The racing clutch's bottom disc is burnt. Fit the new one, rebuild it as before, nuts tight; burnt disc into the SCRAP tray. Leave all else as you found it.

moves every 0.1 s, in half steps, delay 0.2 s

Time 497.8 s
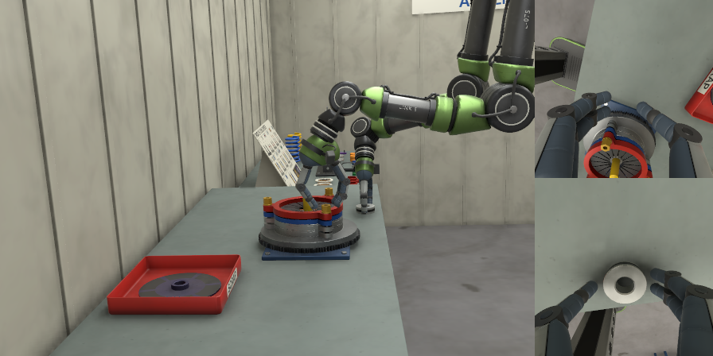C512 R569623723499600500522500598072t500455645i512544646m488544646e642536698 L526586591507600501401507484035t500526645i512475647m488475647e625537583

hold
hold
R502498500500498500500
hold
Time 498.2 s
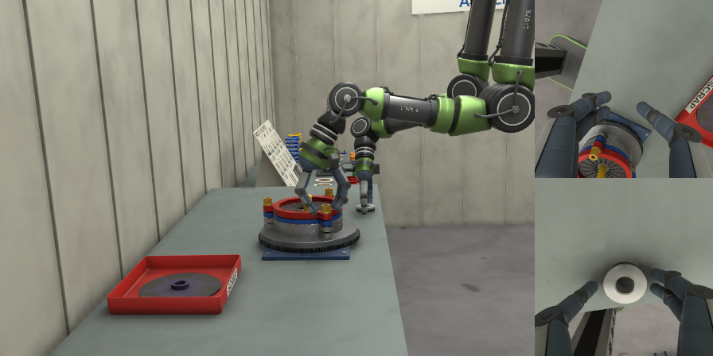C512 R569623723500600500522500598072t500455645i512544646m488544646e642536698 L526585583507600501403507476035t500526645i512475647m488475647e625536583

hold
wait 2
L502500500
L502500502
hold
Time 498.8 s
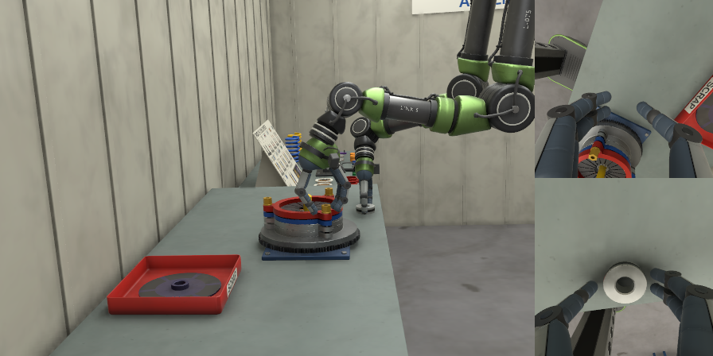C512 R569623723500600500521500598072t500455645i512544646m488544646e642536698 L525585583507600501403507476035t500526645i512475647m488475647e625536583

L502500502
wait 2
Rt500505500i500496500m500496500 Lt500504500i500496500m500496500
Ri500495500m500495500 Lt500513500i500487500m500487500
Rt500505500i500495500m500495500 Lt500520500i500480500m500479500
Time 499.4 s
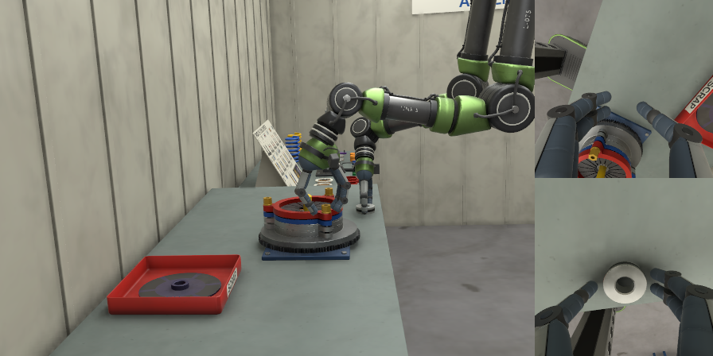C512 R569623723500600500521500598072t500455645i512544646m488544646e642536698 L525586583507600501403507476035t500526645i512475647m488475647e625536583

Rt500505500i500495500m500495500 Lt500525500i500475500m500474500
Rt500505500i500495500m500495500 Lt500522500i500478500m500478499
Rt500505500i500495500m500495500 Lm500486499
Rt500505500i500495500m500495500
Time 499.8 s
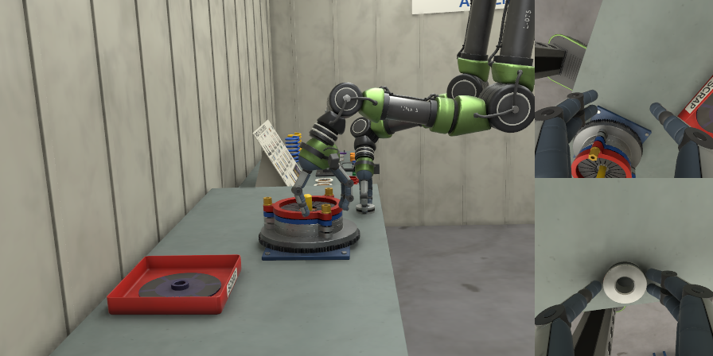C512 R569623723500600500521500598060t500461645i512538646m488538646e642536698 L526586583507600501403507476080t500549646i512452647m488452648e625536583

Rt500505500i500499500m500495500
Rt500500501i500501500m500495500
Rt500507499i500494499m500495499
Rt500521494i500482497m500485497
Rt500535487i500473493m500474493
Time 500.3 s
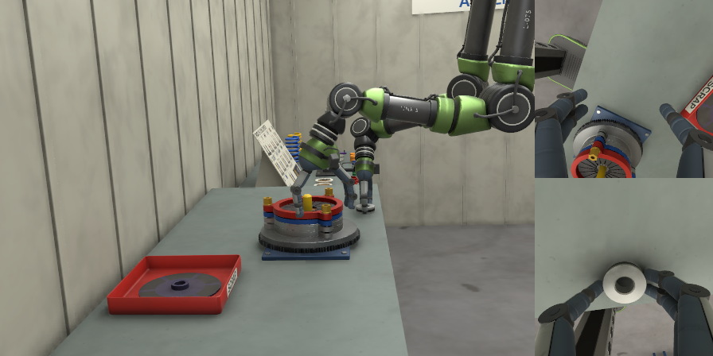C512 R569623723500600500521500598053t500465646i512536646m488533647e642536698 L526586583507600501403507476100t500559646i512443647m488442647e625536583

R502494500t500537485i500471492m500471491
R502472500t500536485i500469491m500470491 L502498500502506500500
R502442500m500470490 L502498500502510500500
R502406500 L502498498502514498500
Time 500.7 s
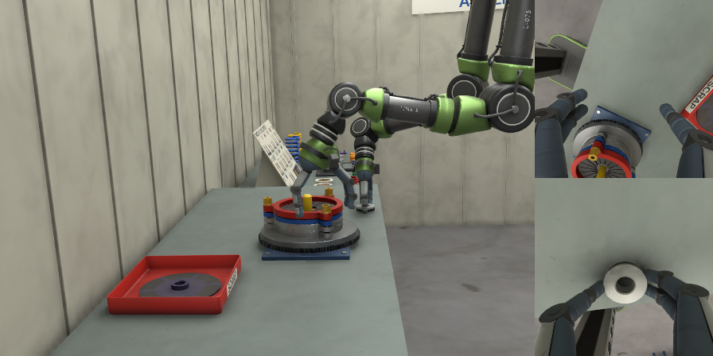C512 R569623723500600500521500598048t500468644i512534646m488533646e642536698 L525586583507600501403507476100t500559646i512443647m488442647e625537583

R500376498 L502500498500512498500
R500360496 L502500498500502498500
R495356488 L502500498500490500500
R482366469 L502498500500488500500
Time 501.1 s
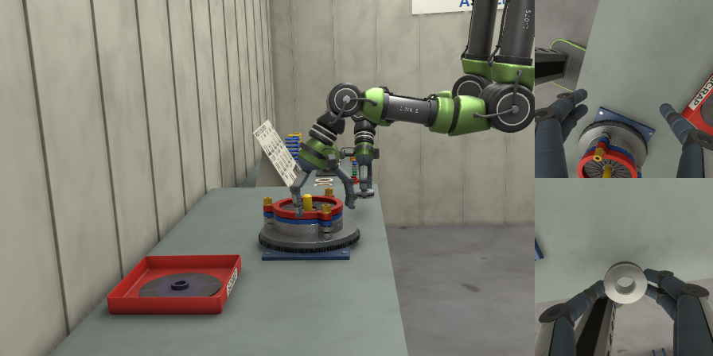C512 R569609723499600500521500598048t500469644i512534646m488533646e645537696 L525586583508600501402508482100t500559646i512443647m488442647e625536582

R464386445 L502498500
R443420416
R430452397
R421476384
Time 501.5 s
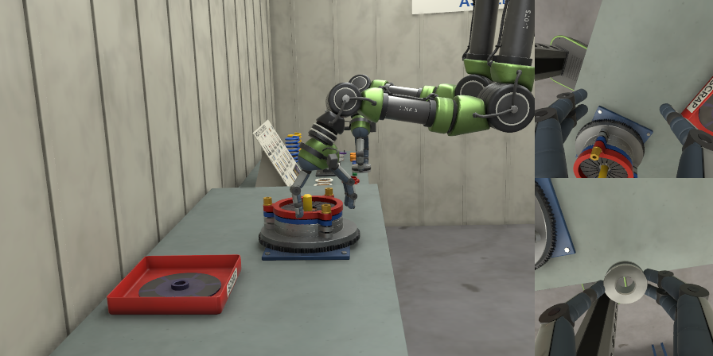C512 R565588718499600500521500598048t500469644i512534646m488533646e646537694 L525586583508600502403508477100t500559646i512443647m488442647e624536583

R418490380
R416496378
R416498378
R416498378
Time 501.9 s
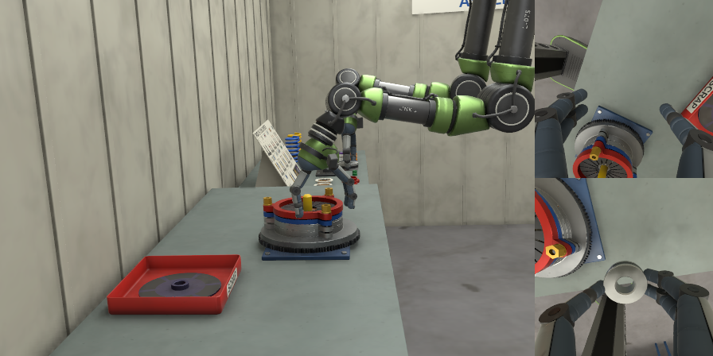C512 R553584700500600501521499598048t500469644i512534646m488533646e641536695 L525586583508600502403508477100t500559646i512443647m488442647e624536583

R416498378
R416498378
R416498378
R416498378
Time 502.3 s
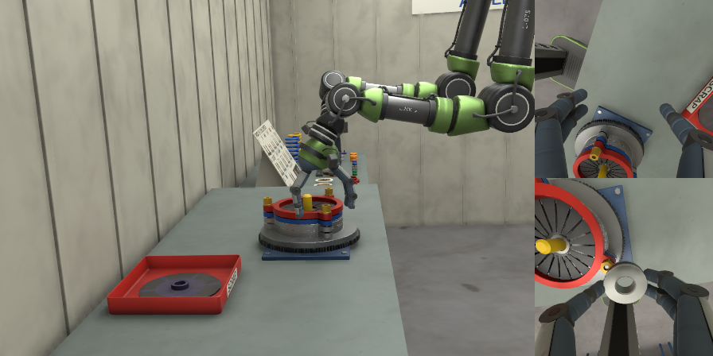C512 R539584680500600500521499598048t500469644i512534646m488533646e631535693 L525586583508600502403508477100t500559646i512442647m488442647e624536583

R419500384
R434514403
R452526430
R473526460
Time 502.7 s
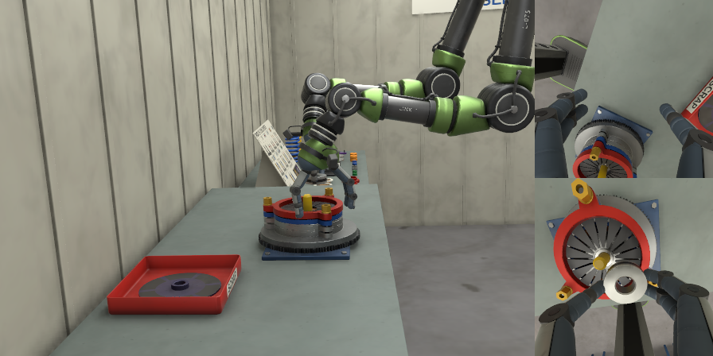C512 R525585661500600500521500598048t500469644i512534646m488533646e617530688 L525586583508600502403508477100t500559646i512442647m488442647e624536583

hold
hold
hold
R502498500
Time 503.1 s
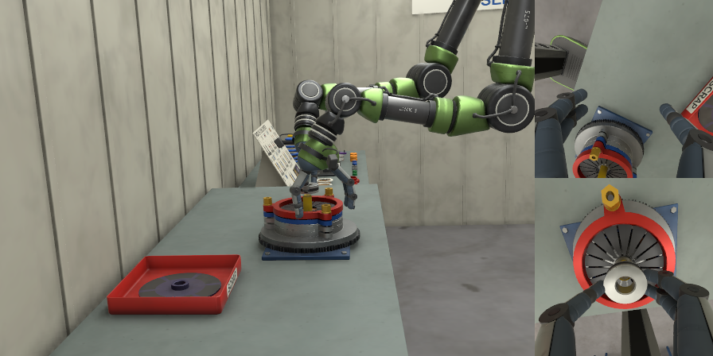C512 R521589654500600500521500598048t500469644i512534646m488533646e610527685 L525586583508600502403508477100t500559646i512442647m488442647e624536583

hold
hold
R500502500502500502500
R500508500504500502500
R500512500506500502500
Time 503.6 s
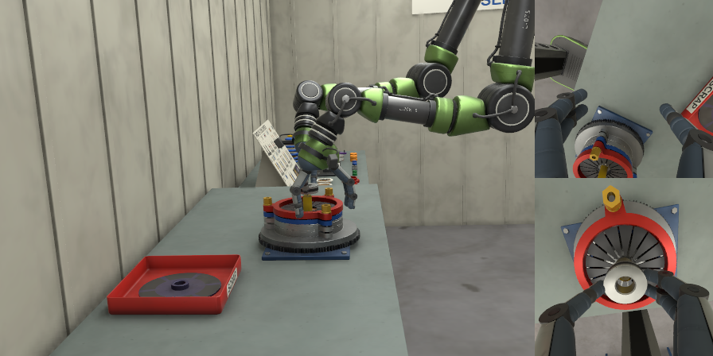C512 R520589654500600500521500598048t500469644i512534646m488533646e610527685 L525586583508600502403508477100t500559646i512442647m488442647e624536583

R502514500
R502514502
R502516502
R502516502
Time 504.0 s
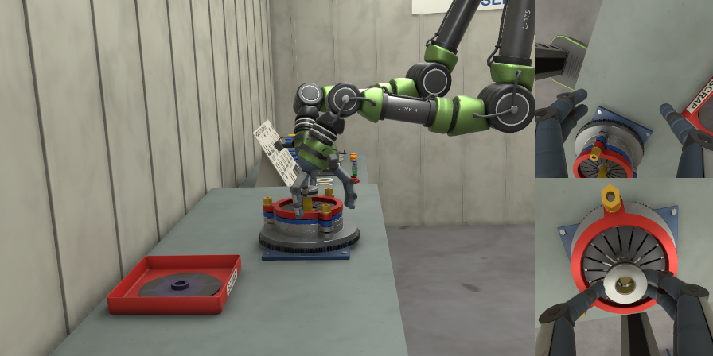C512 R520591654499600503521498598048t500469644i512534646m488533646e610527684 L525586583508600502403508477100t500559646i512442647m488442647e624536583

R502518502
R502526502
R502534502
R502540502
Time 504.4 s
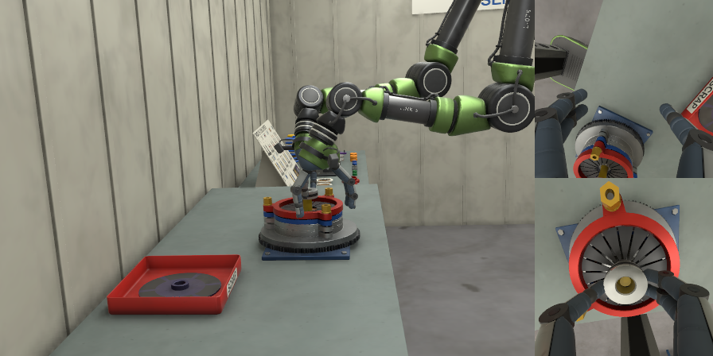C512 R520592654499600503521498598048t500469644i512534646m488533646e609526684 L526586583508600502403508477100t500559646i512442647m488442647e624536583

R504542502
R504542502
R504540502t500534487i500468490m500469490
R504536502
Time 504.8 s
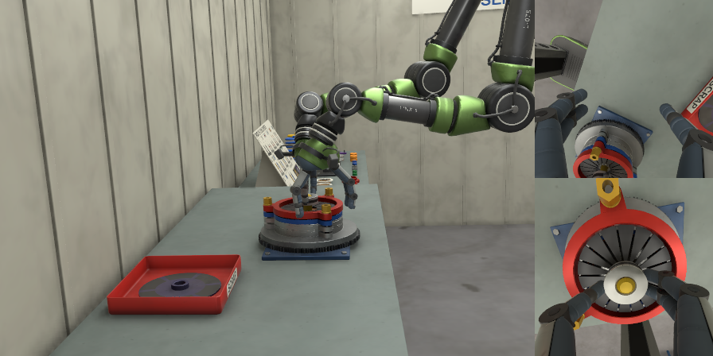C512 R520597654499600503521497598048t500469644i512534646m488533646e608526684 L526586583508600502403508477100t500559646i512442647m488442647e624536583

R502532502
R502528502
R504528502t500535486i500469491m500470491
hold
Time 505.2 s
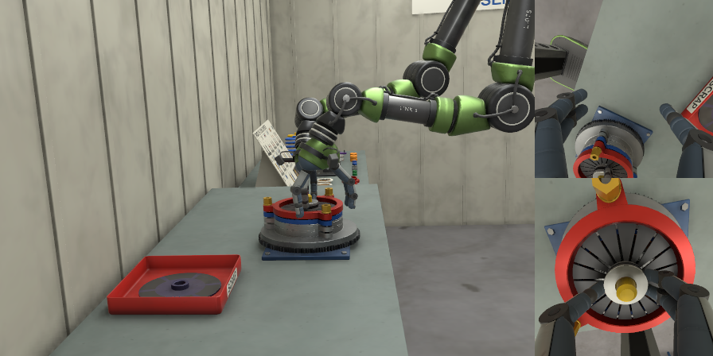C512 R520600654499600503521498598048t500469644i512534646m488533646e607526684 L526586583508600502403508477100t500559646i512443647m488442647e624536583

hold
R504520504
R504512504
R504504504
